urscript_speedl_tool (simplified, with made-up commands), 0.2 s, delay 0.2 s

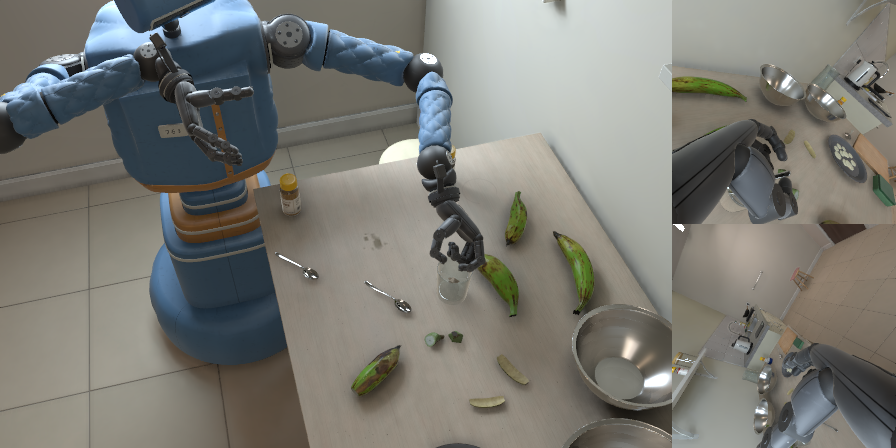R -202 803 937, 98 3 -19, -19 42 -89, 96, tips 17 -13 122, 29 106 124, 6 107 125, -18 107 121. L 183 1111 839, -40 42 -81, -91 -31 28, 12, tips 17 -27 107, 26 -66 109, 6 -44 75, -13 -40 66. Camera 1236, -3 76 65, 100 4 0

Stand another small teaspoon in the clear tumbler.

right: speedl(in_tool([0.000, 0.000, 0.000, 0.00, 0.00, 0.00]), a=5)
right: rq_move(0)
right: set_thumb([0.000, 0.000, 0.000])
right: set_index([0.000, 0.000, 0.000])
right: set_middle([0.000, 0.000, 0.000])
right: set_ring([0.000, 0.000, 0.000])
left: speedl(in_tool([-0.016, 0.102, -0.021, -0.19, -0.28, 0.42]), a=5)
left: rq_move(224)
left: set_thumb([0.000, 0.000, 0.000])
left: set_index([0.000, 0.000, 0.000])
left: set_middle([0.000, 0.000, 0.000])
left: set_ring([0.000, 0.000, 0.000])
